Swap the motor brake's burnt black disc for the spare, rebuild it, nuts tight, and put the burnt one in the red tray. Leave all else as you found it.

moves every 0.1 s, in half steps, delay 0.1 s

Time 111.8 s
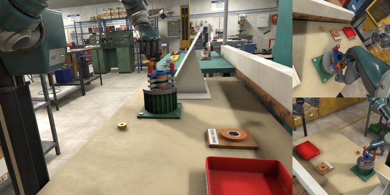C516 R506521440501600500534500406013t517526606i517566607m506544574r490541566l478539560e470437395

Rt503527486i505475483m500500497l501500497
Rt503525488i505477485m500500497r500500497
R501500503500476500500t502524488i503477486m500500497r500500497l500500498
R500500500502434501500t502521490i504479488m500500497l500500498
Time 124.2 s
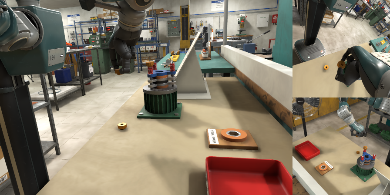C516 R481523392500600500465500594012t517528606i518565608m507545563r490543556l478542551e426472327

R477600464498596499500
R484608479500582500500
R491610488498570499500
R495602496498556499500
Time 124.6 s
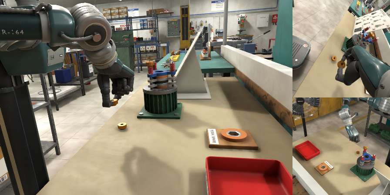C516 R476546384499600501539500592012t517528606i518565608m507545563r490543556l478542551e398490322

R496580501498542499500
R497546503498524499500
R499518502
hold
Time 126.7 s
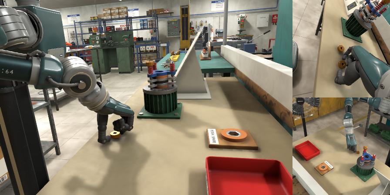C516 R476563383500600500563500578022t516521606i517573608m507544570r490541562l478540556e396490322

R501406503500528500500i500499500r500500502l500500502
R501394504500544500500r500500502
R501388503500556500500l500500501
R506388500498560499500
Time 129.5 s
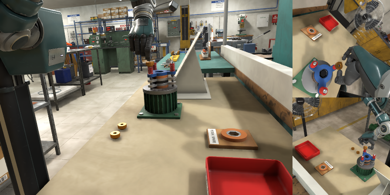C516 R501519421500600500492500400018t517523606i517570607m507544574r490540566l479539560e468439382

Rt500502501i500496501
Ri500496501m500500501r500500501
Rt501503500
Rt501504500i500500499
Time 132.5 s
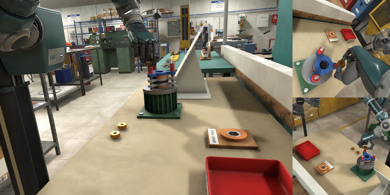C516 R501522421500600500544500410009t523531606i518564607m506545563r490543556l478542551e464438374

R501496498500466500500t497527482
R500498500
hold
hold
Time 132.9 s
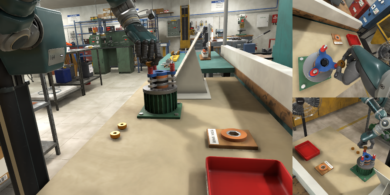C516 R501522421500600500560500420009t522531606i518564607m506545563r490543556l478542551e462438371

R500498500500476500500t496528482
R501498498500458500500
R499498497500466500500
hold
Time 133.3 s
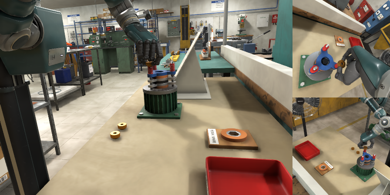C516 R502521421500600500573500432009t517531606i518565607m506545563r490543556l478542551e460439366

hold
hold
R501498498502454501500t501522487i505476485e473508456
R503498499502408501500t500508496i502490496
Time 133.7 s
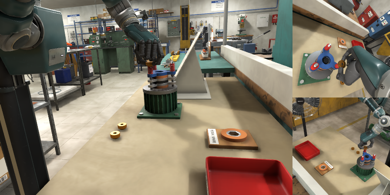C516 R502522421500600500576500435009t516531606i518565607m506545563r490543556l478542551e458439363

R503498497502384501500t501500500i500500501e432546393
R503500499500384500500i499500500
R502500501501396498500t500501499
R502502501503408499500e448548437
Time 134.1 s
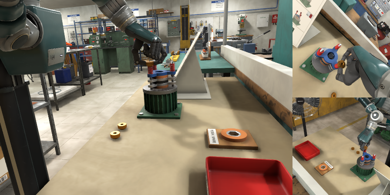C516 R502521421499600500600501499012t517529607i517566608m506545563r490543556l478542551e448446348

R502502501502414501500
R501500503503418499500t499502499
R501500504503420499500e492564468
R501500504503420499500t500501499m500499503r500499502l500499502e507582473
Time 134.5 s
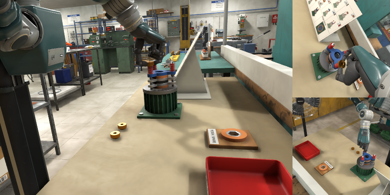C516 R503521421500600500578500563013t517528607i517566608m506545563r490543556l478542551e441458337

R501502504502416501500t501505498i501496498m500498511r500497509l501498508e522588485
R501500504502414501500t501509497i501492497m500498507r500498506l501498506e533584497
R498500506502406501500t501513495i502489495m500500501r500500501l501500501e547572512
R496500505502394501500t501514495i502488495m500500497
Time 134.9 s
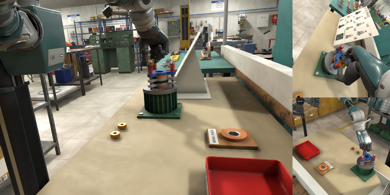C516 R503521421500600500529500596010t517529606i517565607m506543571r490541563l479539557e448474336

R495500507502386501500m500500497r500500497
R495500507501382503500t501512495m500500497r500500497l500500498e580516562
R494500506499382502500i502489495m500500497e582506574
R494500506500382500500t501510496i502490496m500500497r500501497l500501498e574494577
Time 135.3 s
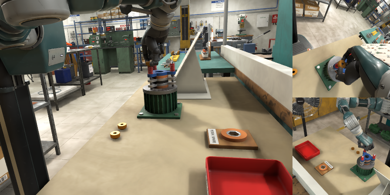C516 R503521421500600500451500587009t517530606i517565607m506544566r490541559l479540554e463478348

R492500506500382500500t501510496i502491496l500501498e567494579
R492500506500382500500t501509497i501492497m500501498e557488578
R492500504498382499500t501509497i501493497r499501499l500501499e548466579
R493498502498382499500t501508497i501494498m500501499e533432575
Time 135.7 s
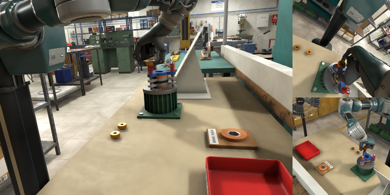C516 R503521422500600502402500522010t517529606i518565607m506544564r490542557l478541552e474474363

R493498502498382499500i501495498e518408574
R494498500498384499500t500507497r500501499e506410566
R494498498498410499500t500504499i501497499e499438544
Rt499500500i500499500r500499500
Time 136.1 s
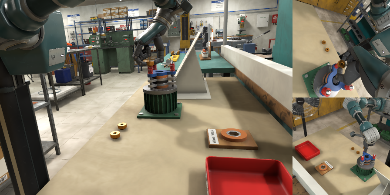C516 R502521422500600501417500444011t518529606i518565608m506545563r490543556l478542551e476458375

R498500499498518499500t500499500i500501500r500499500
R499500502498574499500t499498500
R499502502498608499500t499498499i499502499e490510469
R500502500496620499500t500497500i500503500
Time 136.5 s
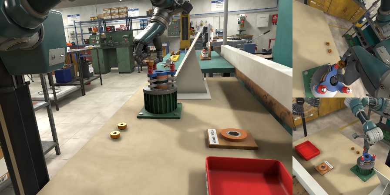C516 R502521422499600501407500463014t517526607i518566608m506545563r490542556l478542551e475459372

R503500499497622497500t500495500i499505500m500499504r500498502l501498502e469502442
R502500501499622497500m500500506r500499506l500499503
R502498501501622498500m500500506r500500505l501498506e449518416
R500500500500622500500t499500500m500500506r500500503e439532408
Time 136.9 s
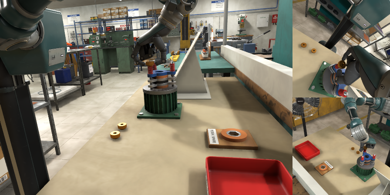C516 R502521422500600500411500545021t517521607i517571608m506544568r490541560l478541554e467460359

R501500498500622500500m500499505r500500502l500500503
R501498498500622500500r500500502l500500502
R500496500501618498500m500500502r500500502e418484437
R498498499501614498500r500500502
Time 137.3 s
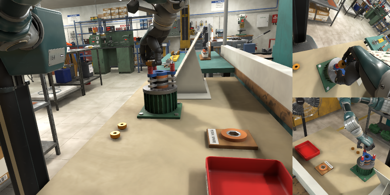C516 R503521421499600499475501597021t516521607i517572608m506543573r490541563l478540558e453461343

R498498499501608498500r500500502l501500501e430456471
R498498499501594498500
R499496502501582498500r500499501e458430511
R499496502501576498500
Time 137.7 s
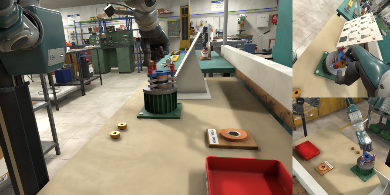C516 R503521421499600500545501590021t516522607i517572608m506544574r490541565l479539559e441450341

R497496501499568497500
R495498502499560497500e486434540
R495498502500556500500e497472520
R497500501500560500500e508504501
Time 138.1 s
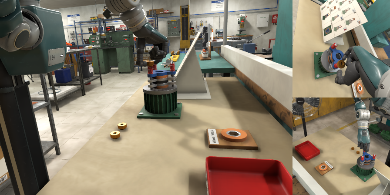C516 R503521421500600500580500560021t516522607i517572608m506544574r490540566l479539559e438437348

R497500501500572500500e525526494
R497500503501584498500e546540497
R497498503499596497500e566542513
R497498503498606499500
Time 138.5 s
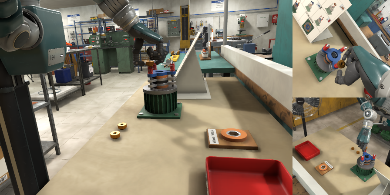C516 R502521420500600501599500511021t516522607i517572608m506544574r490540566l479539559e446443349

R496500505500616500500
R495498507498620499500
R495500507497620501500t501505500i501495500e565476604
R494500504499618502500e553486595
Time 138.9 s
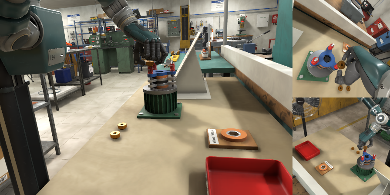C516 R502521421501600501576500435021t516522607i517571608m506544574r490540566l479539559e461439368

R495500502499598502500i501495500
R495500502497554501500t500502499i500497500
R495500502499518502500i500497499
Rt501513494i502486493m500500498r500501498l500500498
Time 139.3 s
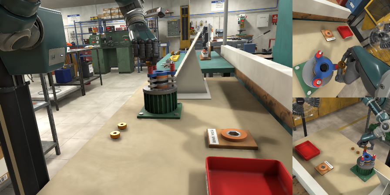C516 R502521421501600500531500405013t517526606i518566608m506544574r490540566l479539559e466438377

Rt503524488i505477485m500500497r500500497
R499498502500480500500m500500497r500500497l500500497
R499498502500438500500i505478487m500500497r500500497
R502500501500404500500t501520491i504480489m500500497r500500497l501501498e463504432
